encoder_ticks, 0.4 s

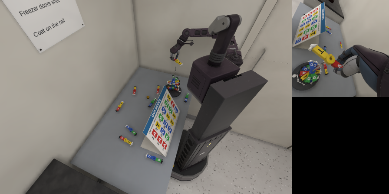R joints 99 41 -98 101 122 -59 -47, 453 -41 1111, 0 -1 -100, -15 99 -1, 14, tips 13 26 104, 19 52 105, 6 52 105, -9 35 47, -18 35 43. Torso joints 757. Base. Camera -351 510 1752, 62 -22 -76, -38 -92 -5
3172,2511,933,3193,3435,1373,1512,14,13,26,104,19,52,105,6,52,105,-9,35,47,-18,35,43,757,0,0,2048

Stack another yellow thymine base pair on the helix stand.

3136,2505,926,3196,3410,1405,1508,0,15,46,97,18,43,102,5,42,101,-8,35,47,-18,35,43,757,0,0,2048
